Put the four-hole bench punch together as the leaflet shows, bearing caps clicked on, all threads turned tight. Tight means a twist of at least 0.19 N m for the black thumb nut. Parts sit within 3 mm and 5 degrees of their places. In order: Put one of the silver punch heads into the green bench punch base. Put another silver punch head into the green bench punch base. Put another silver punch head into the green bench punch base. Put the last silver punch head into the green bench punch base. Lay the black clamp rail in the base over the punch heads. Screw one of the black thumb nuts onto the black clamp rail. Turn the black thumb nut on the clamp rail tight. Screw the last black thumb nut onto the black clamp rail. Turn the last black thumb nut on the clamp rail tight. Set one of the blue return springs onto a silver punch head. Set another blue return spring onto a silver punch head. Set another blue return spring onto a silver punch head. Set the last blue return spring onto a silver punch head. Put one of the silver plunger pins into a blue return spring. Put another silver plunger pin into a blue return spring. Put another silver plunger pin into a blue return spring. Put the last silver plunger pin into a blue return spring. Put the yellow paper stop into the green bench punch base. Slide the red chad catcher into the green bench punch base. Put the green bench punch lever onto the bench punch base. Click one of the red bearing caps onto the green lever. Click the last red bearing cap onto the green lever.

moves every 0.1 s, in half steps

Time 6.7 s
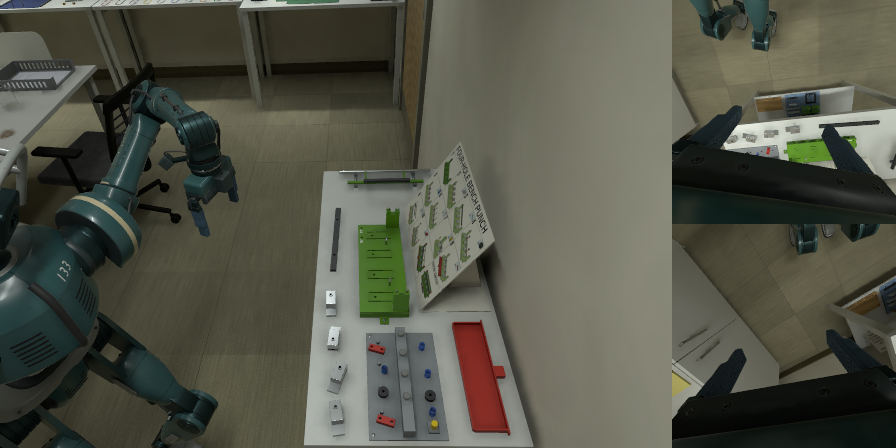C542 R389685284500600500536500593110e317643264 L426664441500600500537499593110e383624501

hold
B501501501
B502503503
B504507505
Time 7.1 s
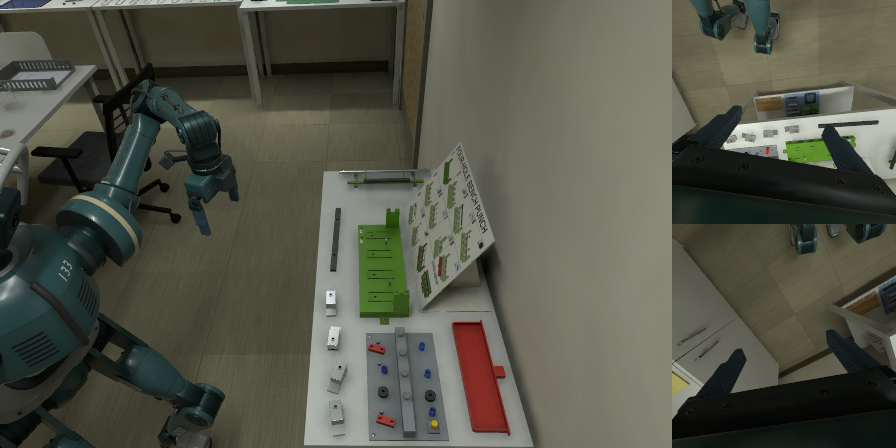C542 R391685285501600500536500593110e318643264 L426664442501600501537499593110e383624502

B506510508
B508513510
B510517513
B512520516
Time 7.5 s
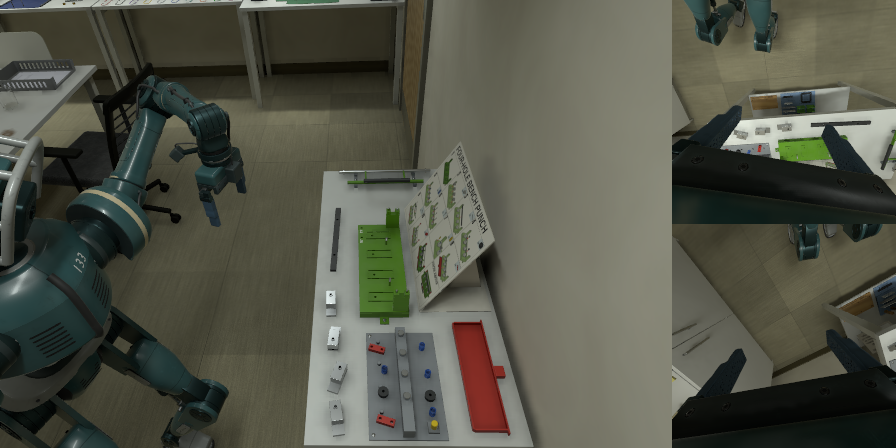C542 R400685292501600500533500595110e327643268 L430664450501600501533499594110e385624507

B514522518
B515525520
B517528522
B518530523
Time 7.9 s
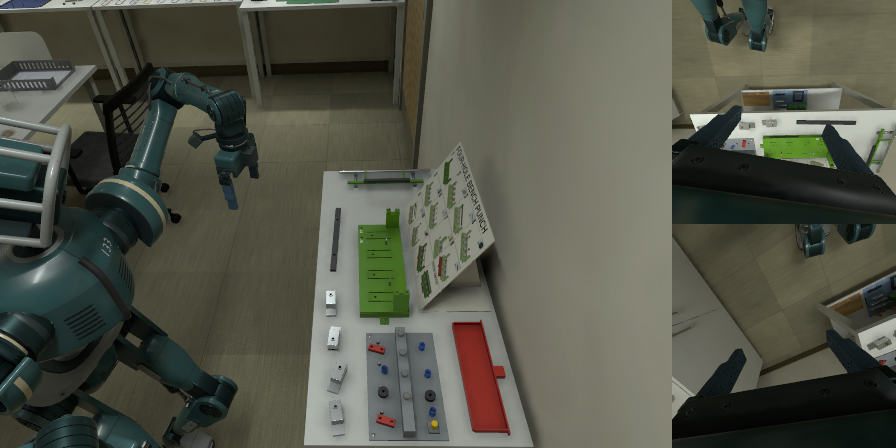C542 R417685305501600500527500596110e345643276 L437664464501600501527499596110e388624519

B519532525
B520533527
B521535528
B522537529
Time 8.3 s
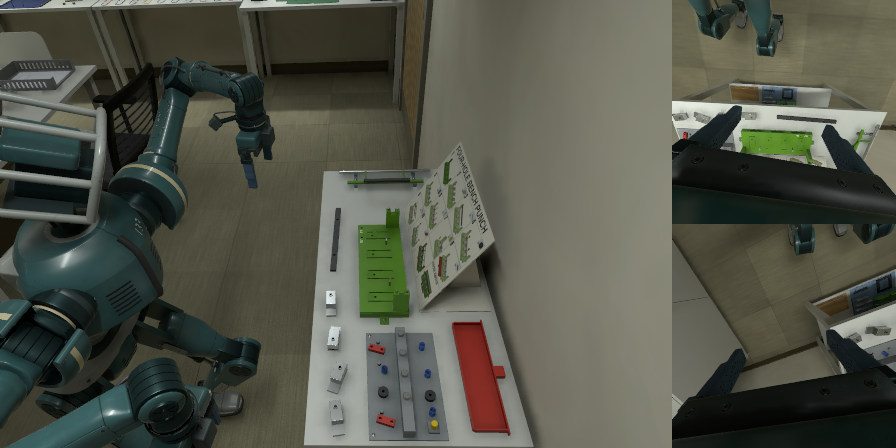C542 R438685324501600500519500598110e368643289 L445664484500600501519499598110e391624534

B523539530
B523539531
B523539531
B523539531
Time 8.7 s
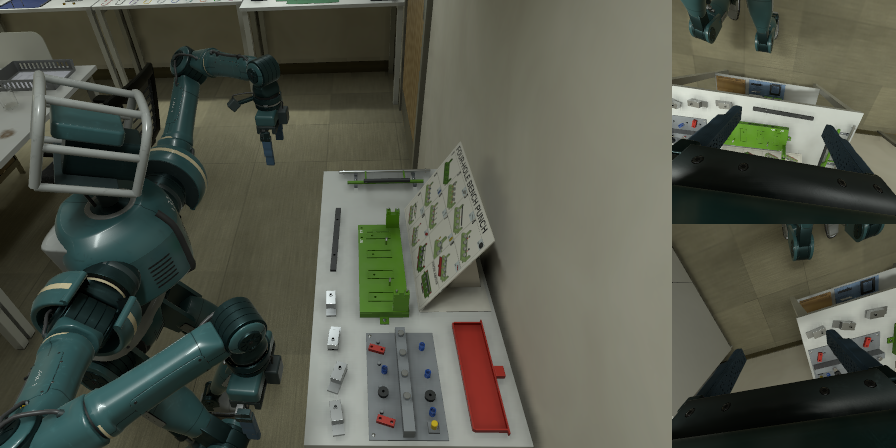C542 R460685347500600500509500600110e393643306 L451664508500600501510499599110e394624552

B523539531
B523540531
B523539530
B522537529
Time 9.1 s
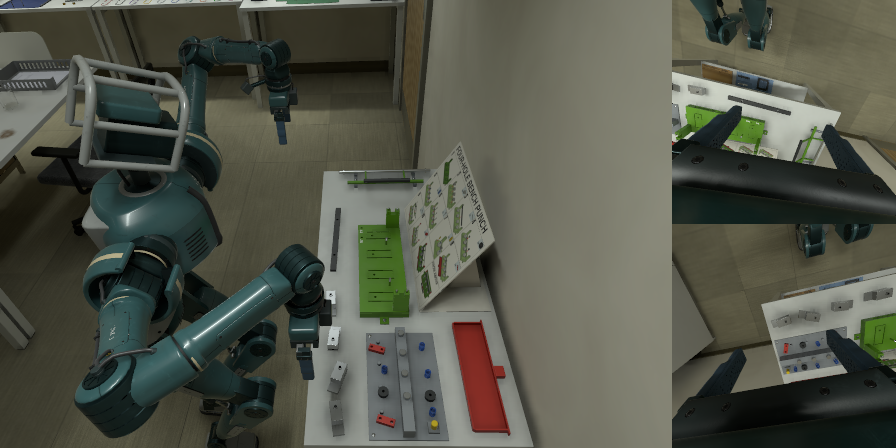C542 R479685373500600500500500600110e417643325 L456664532500600500501500600110e394624570

B522536529
B521535528
B520533526
B518531524
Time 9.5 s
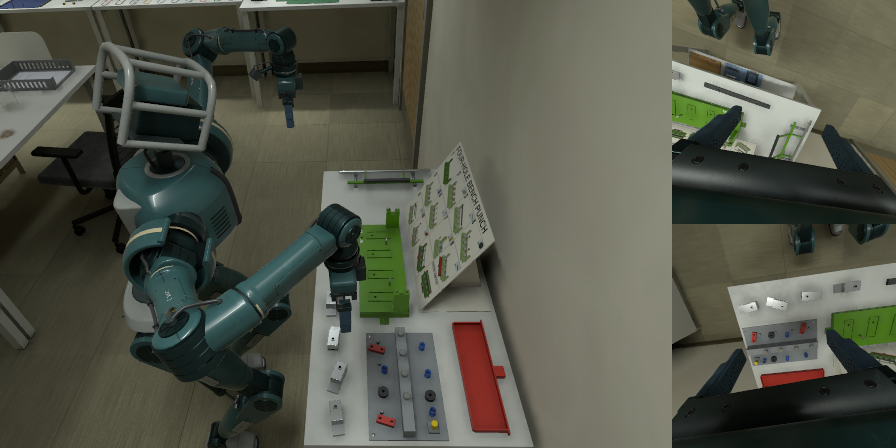C542 R494685396500600500491500600110e436643344 L458664553500600500492500600110e393625586

B517529523
B516526521
B514523519
B512521516
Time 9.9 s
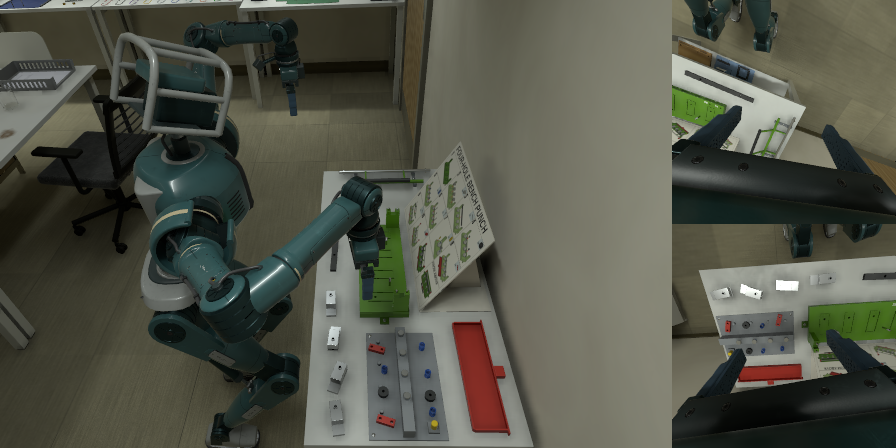C542 R504685415500600500485500599110e450643360 L458664569500600501486500599110e391625599

B511518514
B510515512
B507511510
B505508507
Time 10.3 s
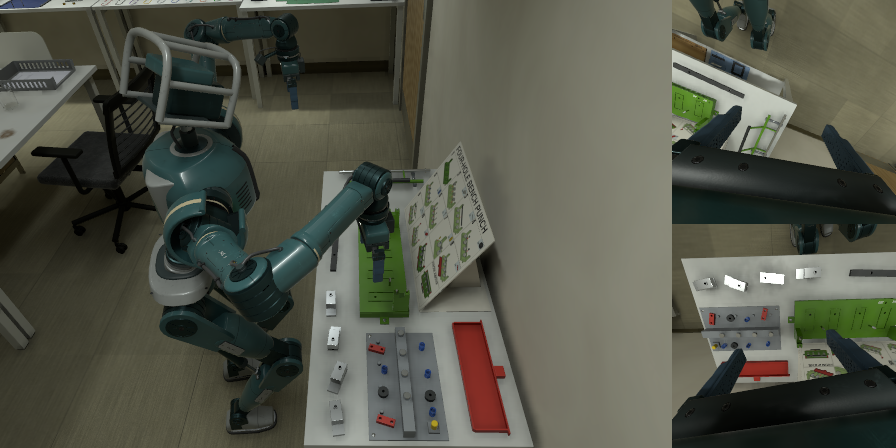C542 R509685425500600500482500598110e458643370 L458664577500600500483500599110e390624606

B503505504
hold
hold
hold
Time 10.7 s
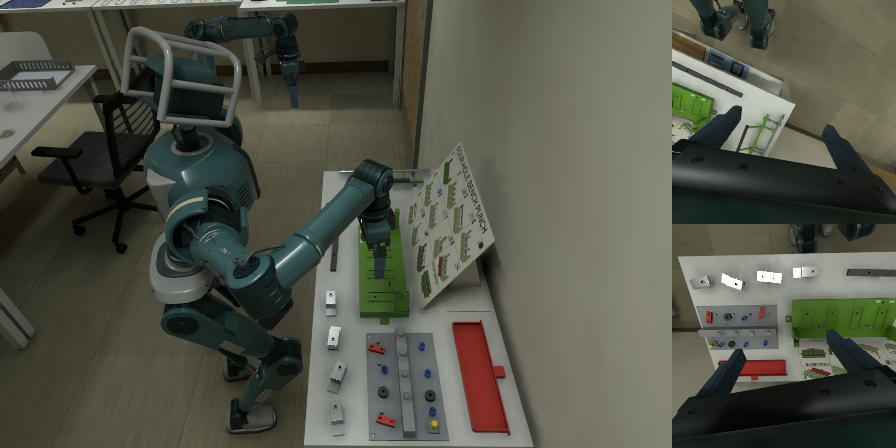C542 R509685426501600500482500598110e459643371 L457664578500600501482499598110e389624607

hold
hold
R486508509500526500460
R472518520500554500460
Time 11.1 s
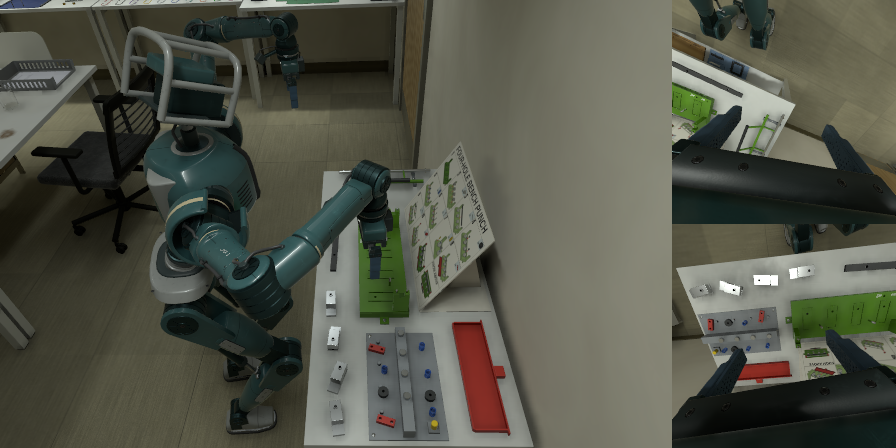C542 R507686428501600500495500600104e459643371 L457664578500600501482499598110e389624607

R466522526500564500460
R466520526500566500460e496496499
R465520525500568500460e494490500
R465520525502568501460e496490502
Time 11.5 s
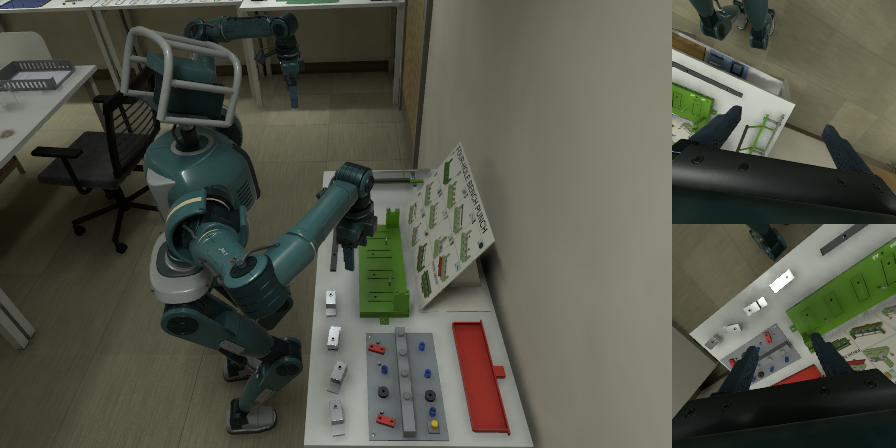C542 R500691433501600500544500590068e458642371 L457664578500600501482499598110e389624607

R466522526502568501500
R466522526500568500500
R465522528500568500500
R463522526500568500500e506504502
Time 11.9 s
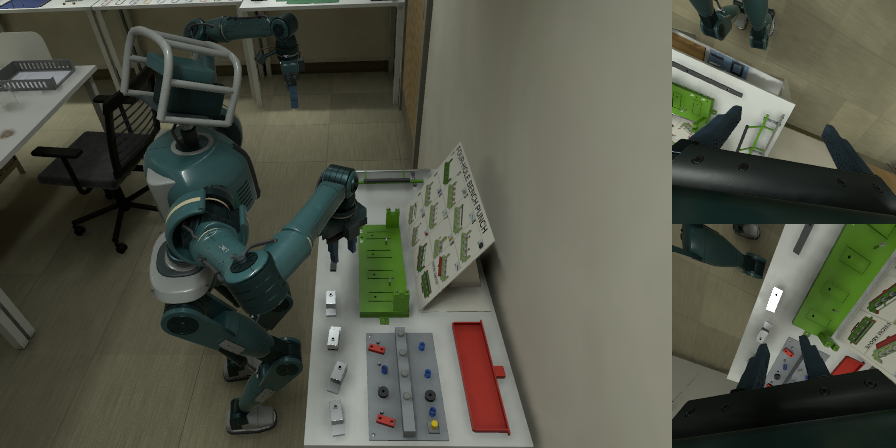C542 R492696439501600500583500556041e458640372 L457664579500600501482499598110e389624607

R465522525502568501500e508502507
R468526525502566501500
R468544525500564500500
R470566522500556500500e523516510
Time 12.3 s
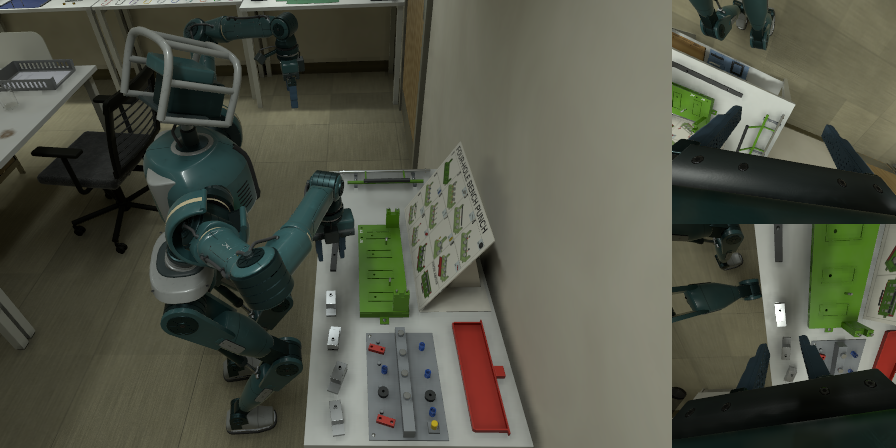C542 R485704445501600499599499511041e460640374 L457664579500600501482499598110e389624607

R481588513500534500500e530536505
R495604503e533554502
R500606500e530556500
R500598500e527560503
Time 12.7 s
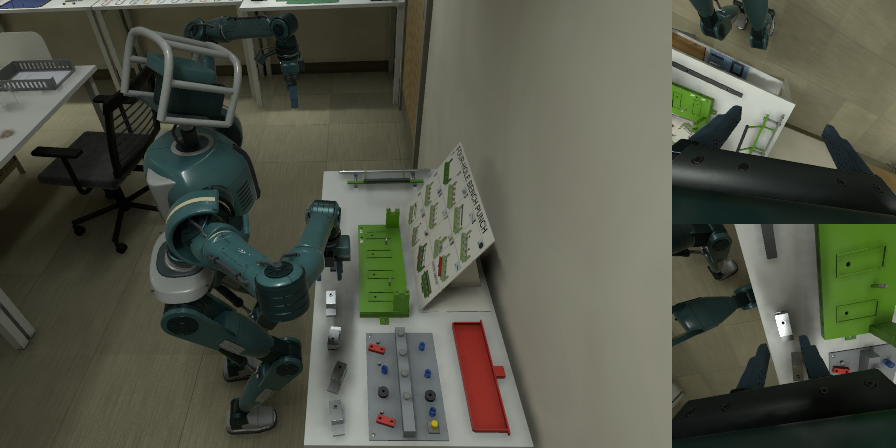C542 R484726446500600499600500501041e468650375 L457664578500600501482499598110e389624607

R498574499e519544503
R500546500501502498500e510522504
R500522500
R500510500
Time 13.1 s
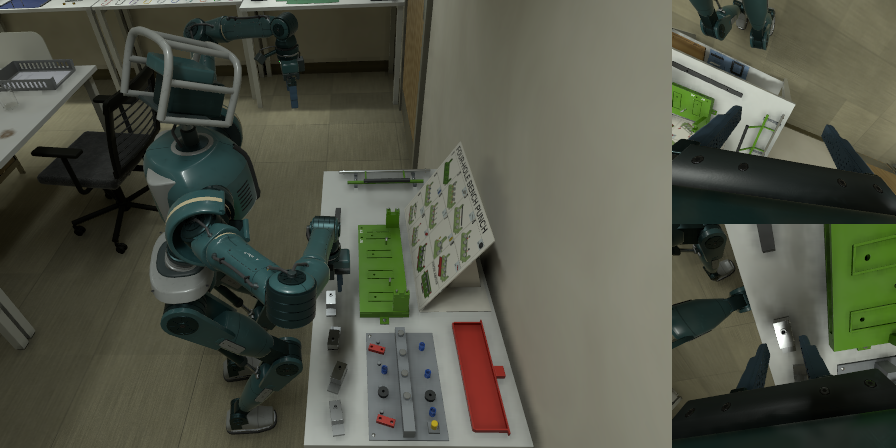C542 R484735446501600500600499501041e471656375 L457664579500600501482499598110e389624607

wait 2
R500500500
hold
R500504500
R501518498e503516500
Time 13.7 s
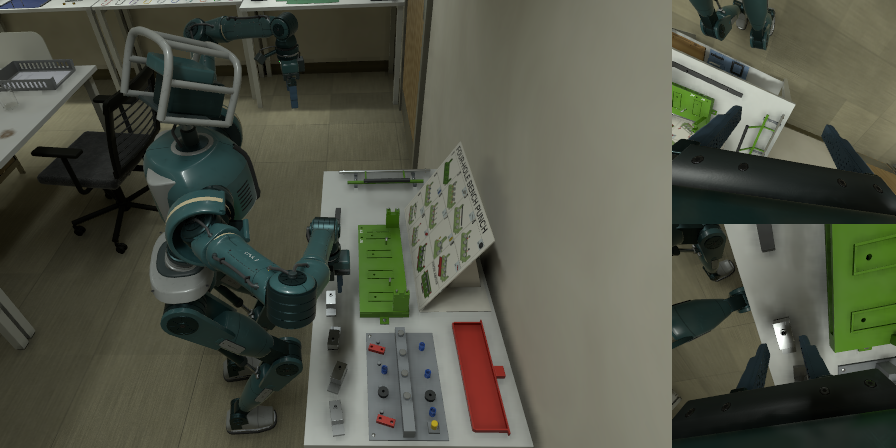C542 R484736446501600500600499501041e471657375 L457664578500600501482499598110e389624607

R503532500e505530497
R503536500
R500534500
R498530499
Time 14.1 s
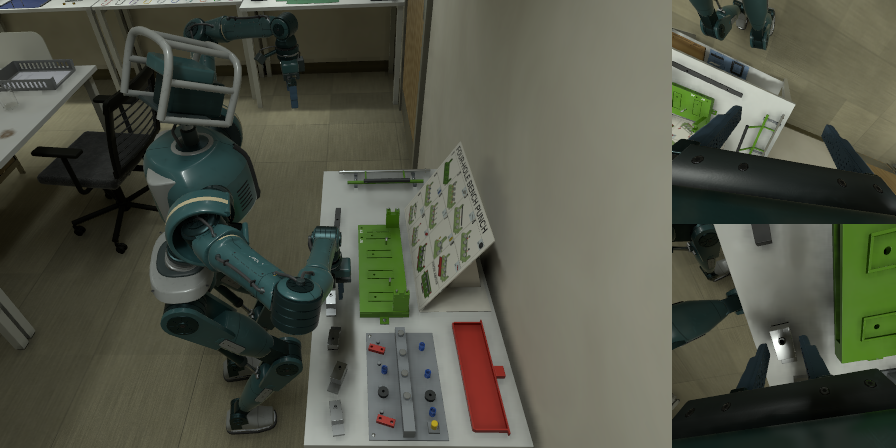C542 R484744446501600500600499501041e472662376 L457664579500600501482499598110e389624607

R498526499
R500518500
R500510500500500503476
hold
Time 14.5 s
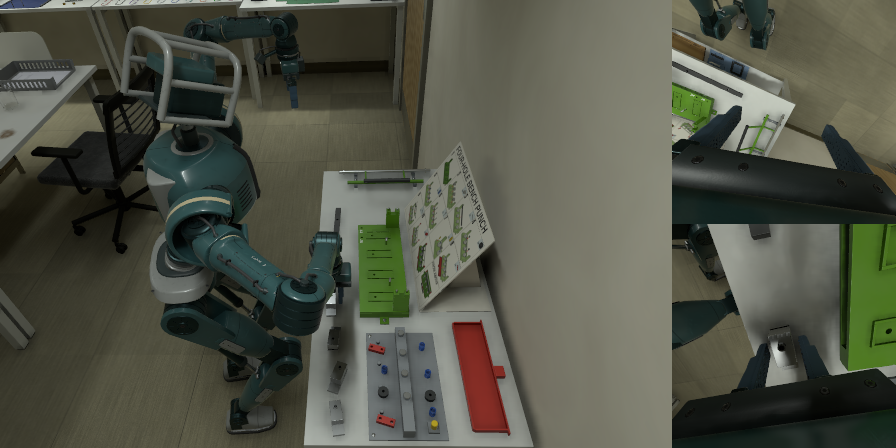C542 R484747445500600500600500501035e473664377 L457664579500600501482499598110e389624607

R500500500500500500500
hold
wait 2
R500498500
R500492500
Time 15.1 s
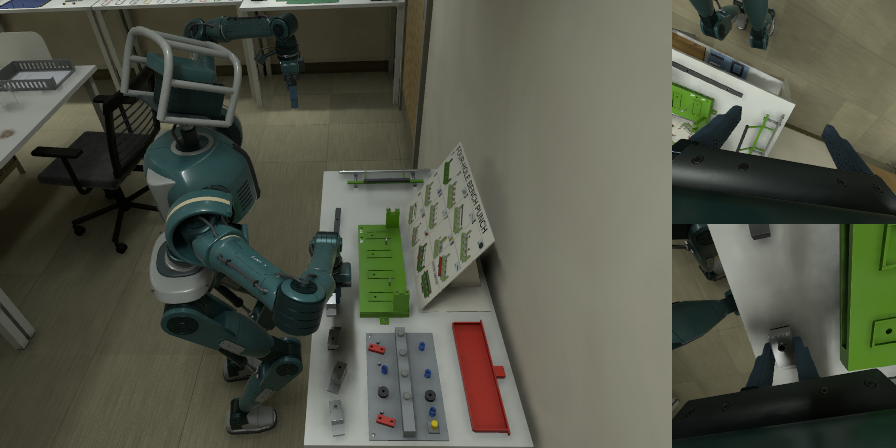C542 R484747445500600500600500501025e473664377 L457664578500600501482499598110e389624607

R502482507500496500500
R519470536500474500500
R540462567500450500500
R551462587500436500500e562468584
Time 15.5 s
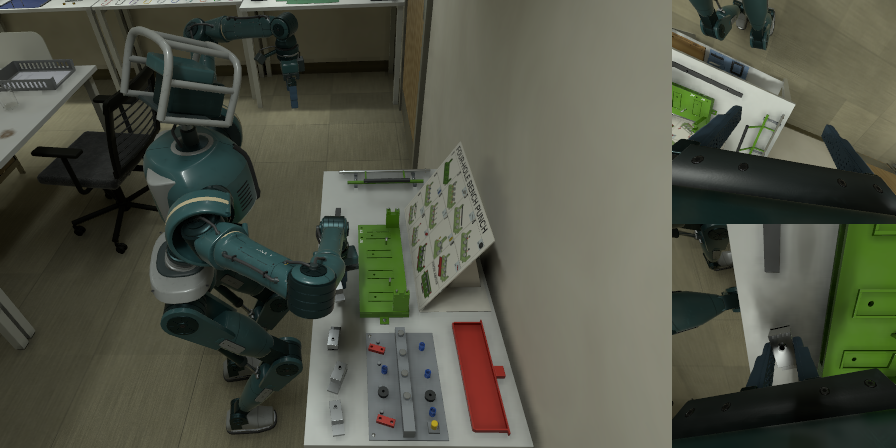C542 R490741455500600500597500526025e479660383 L457664578500600501482499598110e389624607

R554466593501430498500e557472593
R556472594501430498500
R554476596501430498500
R553478594500430500500
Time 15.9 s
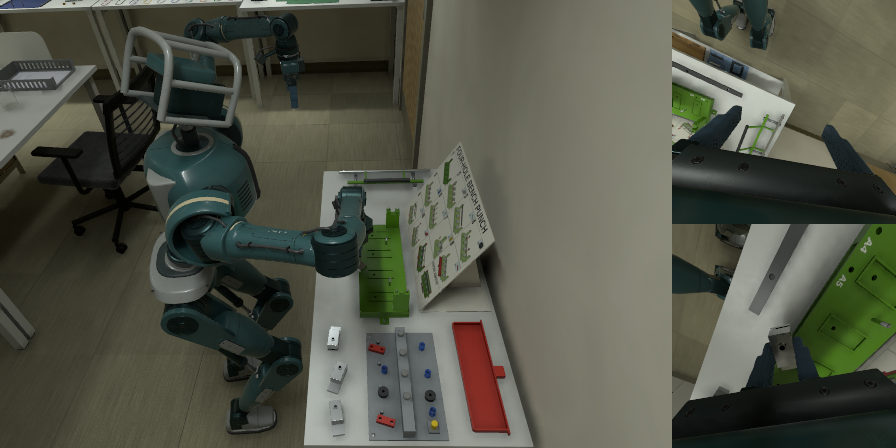C542 R501735476500600500570500572025e490656403 L457664578500600501482499598110e389624607

R554476596501428498500
R554480593501428498500
R554484590501430498500
R548496582501438498500
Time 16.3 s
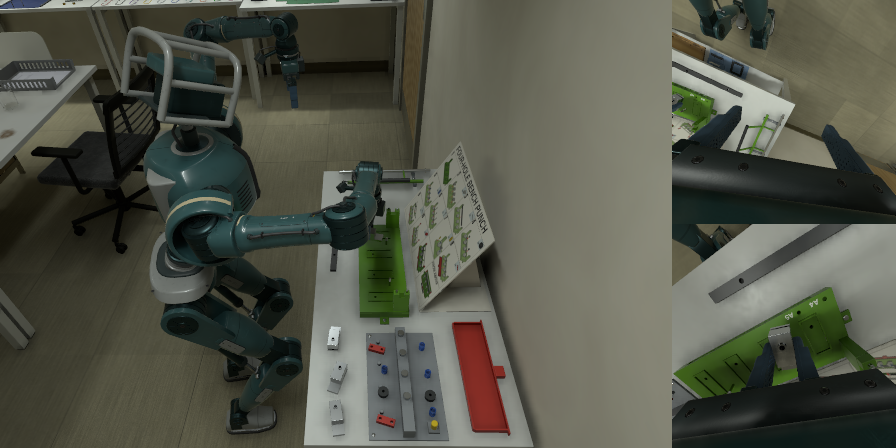C542 R513731497500600500524500597025e496658423 L457664579500600501482499598110e389624607

R537508567500450500500
R527516542500466500500
R515518519501484498500
R506514505500494497500
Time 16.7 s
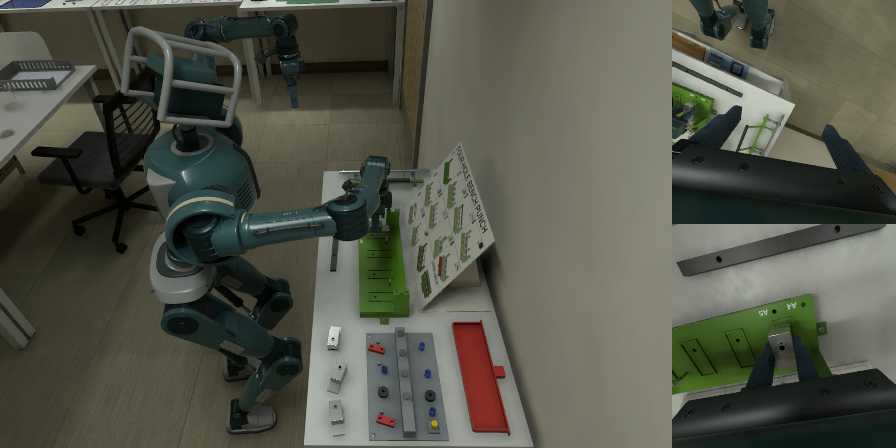C542 R518735505500600500503500600025e497663434 L457664578500600501482499598110e389624607

R502508501
R500504500
R500502500
hold
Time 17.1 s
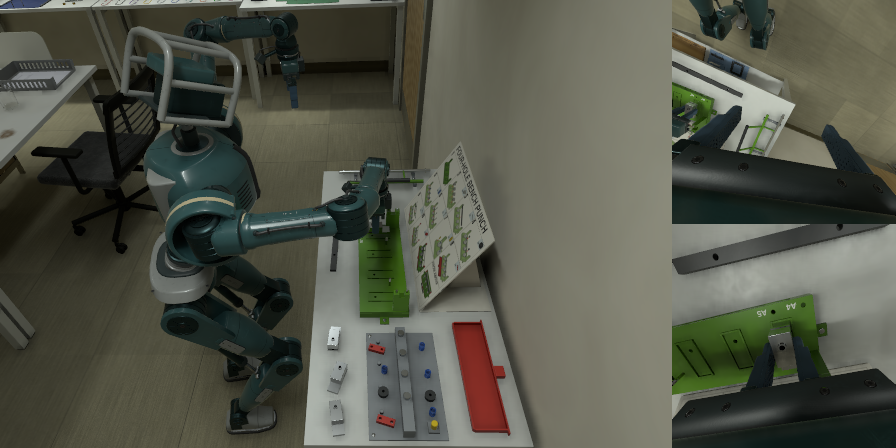C542 R518736505501600500502500600025e497663435 L457664578500600501482499598110e389624607

hold
R500500500
R500502500502500501500
R500502500
R500504500
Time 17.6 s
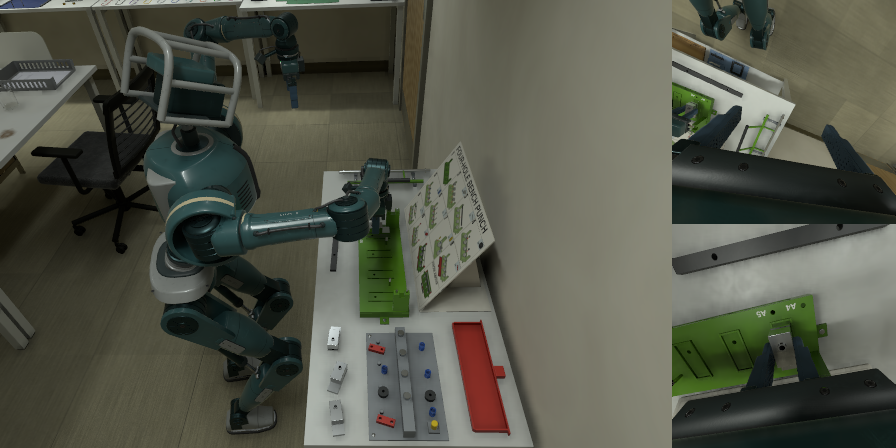C542 R518736505500600500502500600025e497664435 L457664578500600501482499598110e389624607

R499508502
R500510500
R500508500
R500508500
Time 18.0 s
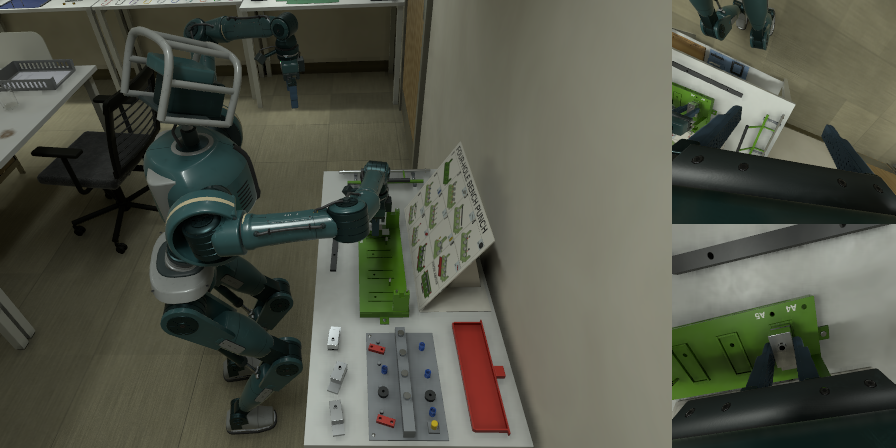C542 R517739506500600500502500600025e497665435 L457664578500600501482499598110e389624607

R500508500
R500508500
R500508500
R500506500
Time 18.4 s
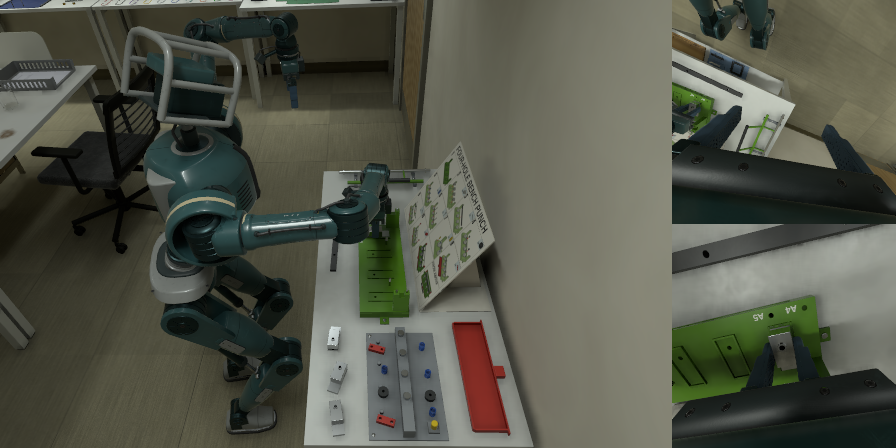C542 R518740506500600500502500600025e497666435 L457664578500600501482499598110e389624607

hold
hold
R500498500
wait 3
R500500500500500500510
R500500500500500500508
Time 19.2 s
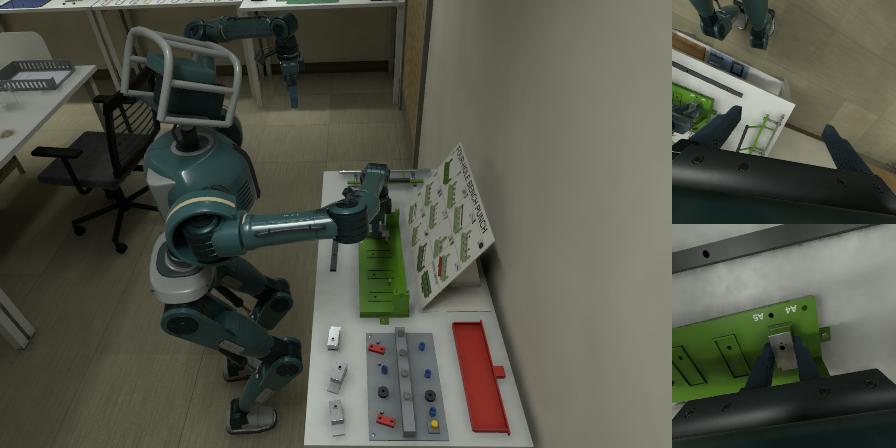C542 R518740506500600500502500600031e497666435 L457664578500600501482499598110e389624607

hold
hold
R500488500
R500460500
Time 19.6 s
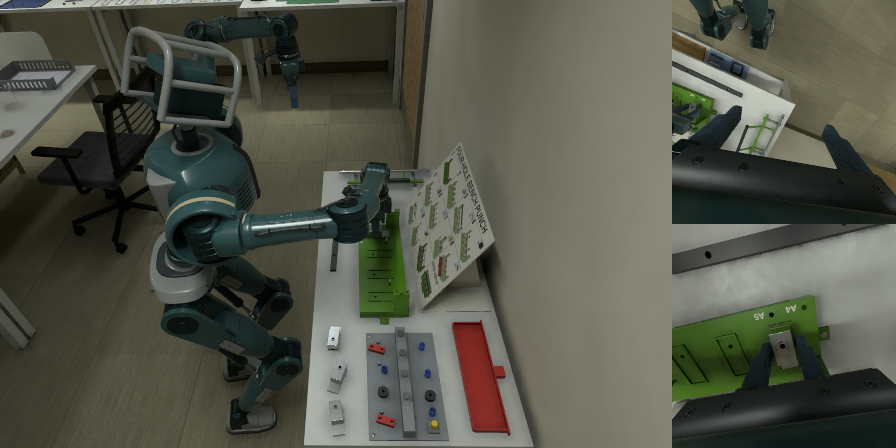C542 R518738506500600500502500600033e497666435 L457664578500600501482499598110e389624607

R496444489501506498500
R488460465501518498500
R478488438500532500507
R471508415499544502500
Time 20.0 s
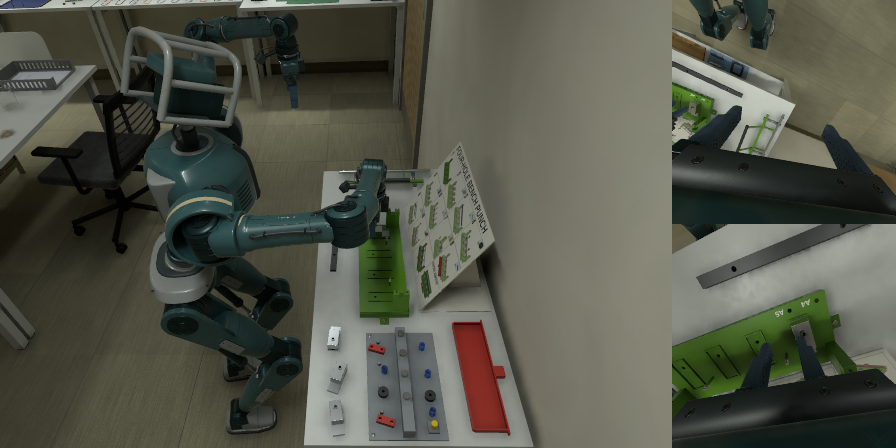C542 R514732496501600501520499598039e496660426 L457664579500600501482499598110e389624607

R465512400499552502500
R462510395500556500500
R462506395500556500500e467488399
R462504395499556502500e460490403
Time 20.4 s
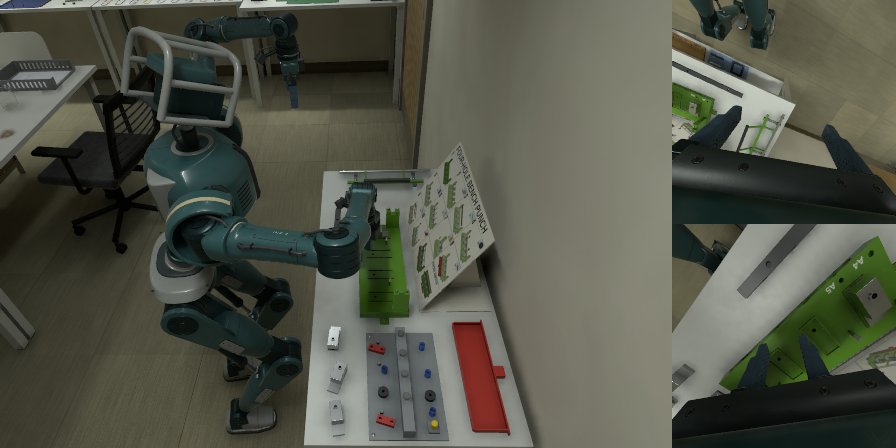C542 R506734473501600501558499581040e491658404 L457664578500600501482500598110e389624607

R462504395499556502500e451496404
R462504395499556502500e441502400
R462504395499556502500e431506402
R462504395500556500500
